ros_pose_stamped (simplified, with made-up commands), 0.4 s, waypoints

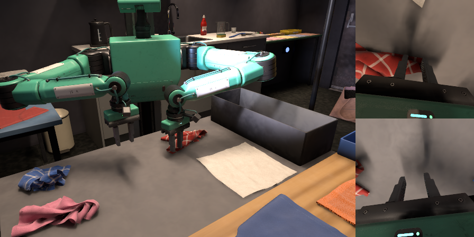R 507 -139 92, -1 1 -100, 35 -94 -1, 40. L 479 54 22, 1 0 -100, 55 -84 1, 30. Base. Camera 1364 -139 534, -90 20 -40, 23 97 -2
right_pose: {position: {x: 0.5065, y: -0.1394, z: 0.0919}, orientation: {x: -0.984, y: -0.178, z: 0.003, w: 0.004}}
right_gripper: {position: 0.0402}
left_pose: {position: {x: 0.4792, y: 0.0544, z: 0.0218}, orientation: {x: 0.958, y: 0.287, z: 0.003, w: 0.003}}
left_gripper: {position: 0.0298}
base: {forward: 0.0000, left: 0.0000, turn_left: 0.000}

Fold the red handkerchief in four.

right_pose: {position: {x: 0.5066, y: -0.1392, z: 0.0919}, orientation: {x: -0.984, y: -0.178, z: 0.003, w: 0.004}}
left_pose: {position: {x: 0.4790, y: 0.0543, z: 0.0112}, orientation: {x: 0.958, y: 0.286, z: 0.003, w: 0.003}}
